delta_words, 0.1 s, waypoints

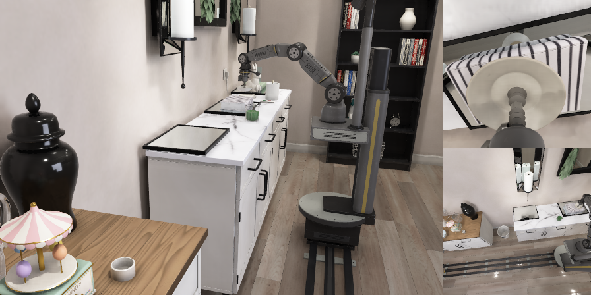R 157 389 2572, 1 100 0, -23 0 -97, 0. Base. Camera 525, 1 29 96, 100 -2 0

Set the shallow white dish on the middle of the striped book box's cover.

R left 45 down 37 away 14 tipleft 1 B500500500
